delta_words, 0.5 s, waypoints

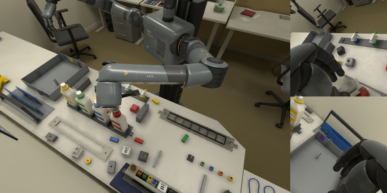R -587 474 943, 1 100 0, -40 1 -92, 37, tips 16 20 124, 26 73 125, 6 74 125, -13 40 67. L -145 528 361, -2 100 1, 46 1 -89, 30, tips 17 -24 124, 26 -70 125, 6 -69 124, -13 -40 66. Base. Camera 794, 0 79 61, 100 0 0

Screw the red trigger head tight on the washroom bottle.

R away 1 open 1t500499500i500500500r500500500 L right 2 up 5 ccw 43 tipright 1 close 1t500500500i500499500m500500500r500500499 B500500500
